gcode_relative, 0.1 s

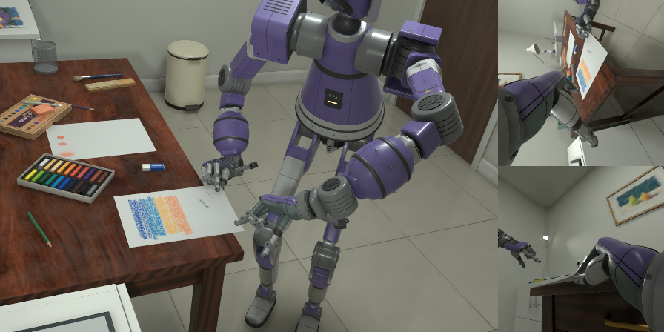R 348 -213 10, 90 39 -18, 37 -47 80, 0, tips 15 37 126, 18 49 125, 6 43 71, -10 40 63. L 617 -20 114, 56 -43 -71, 62 79 0, 72, tips 15 12 123, 16 -106 124, 6 -44 74, -10 -40 66. Camera 1600 241 941, -81 -24 -53, -36 92 13

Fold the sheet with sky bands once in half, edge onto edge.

T1 G91 G1 X0.0 Y0.0 Z0.0 A0.0 B0.0 C0.0 S0.5
T2 G91 G1 X0.0 Y0.0 Z0.0 A0.0 B0.0 C0.0 S71.7
